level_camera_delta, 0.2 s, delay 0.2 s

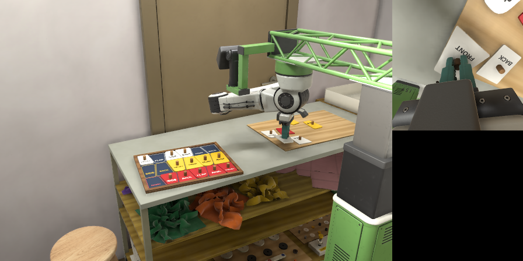R 423 700 1540, 0 100 1, 48 -1 88, 12. Base. Camera 762, -1 39 92, 100 3 0

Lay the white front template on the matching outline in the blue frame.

R436484500499550500488 B500500500
